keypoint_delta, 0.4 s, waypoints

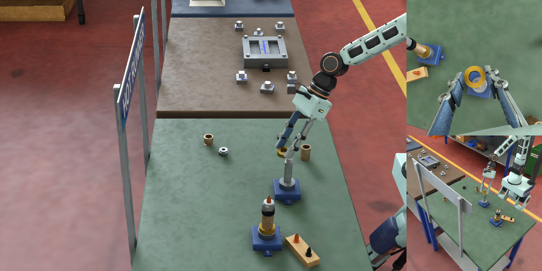R 240 1004 1473, -45 87 -20, -40 0 92, 42. Base. Camera 1179, 0 55 84, 100 1 0

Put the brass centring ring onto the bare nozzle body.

R513503502494500509503500492 B500500500
